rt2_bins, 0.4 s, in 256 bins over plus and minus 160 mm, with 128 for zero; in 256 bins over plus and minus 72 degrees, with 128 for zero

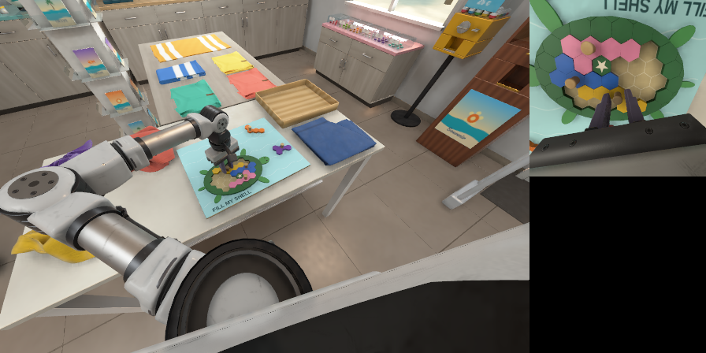R 703 8 39, 0 0 -100, -54 84 0, 25. Camera 241 -19 577, 57 -16 -81, -26 -97 0

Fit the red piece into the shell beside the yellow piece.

0 127 128 136 128 128 128 197
